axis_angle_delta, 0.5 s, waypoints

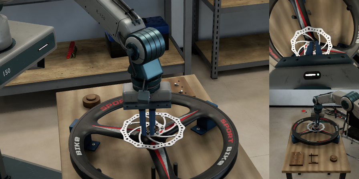R 719 -203 109, 0 0 -100, -90 -43 0, 8. Camera 1099 -1018 745, -39 77 -50, 90 42 -5

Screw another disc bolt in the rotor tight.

position: 0.0 0.1 0.0; rotation: -0.01 0.00 -1.00 56.8; gripper: 0.3
